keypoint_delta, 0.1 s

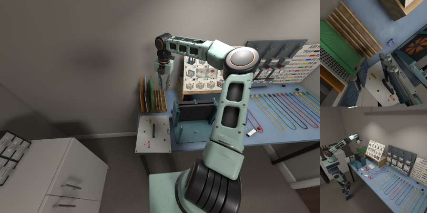R 26 493 613, 3 100 4, 93 -1 -37, 30. Base. Head -5 49. Camera 728, 0 75 66, 100 0 0

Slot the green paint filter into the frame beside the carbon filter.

R457500529491499490497500515 B500500500 E501499
